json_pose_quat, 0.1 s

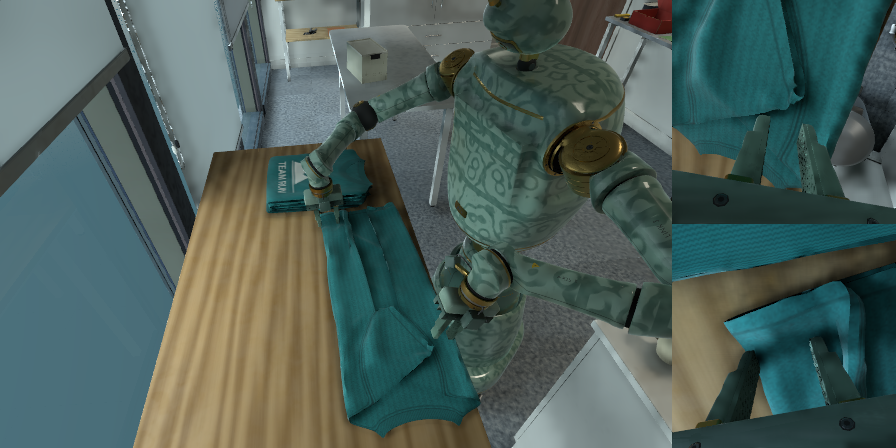R 493 -183 818, -10 2 -100, -98 17 10, 46. L 375 323 895, 33 -5 -94, -93 16 -33, 26. Base. Camera 690 684 1617, -18 -71 -68, -96 28 -4
{"right": {"position": [0.493, -0.183, 0.818], "rotation": [0.030, 0.644, -0.763, -0.039], "gripper": 0.046}, "left": {"position": [0.375, 0.323, 0.895], "rotation": [0.111, -0.635, 0.754, -0.127], "gripper": 0.026}, "base": [0.000, 0.000, 0.000]}

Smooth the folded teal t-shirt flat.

{"right": {"position": [0.490, -0.183, 0.816], "rotation": [0.027, 0.644, -0.763, -0.038], "gripper": 0.051}, "left": {"position": [0.375, 0.322, 0.895]}}
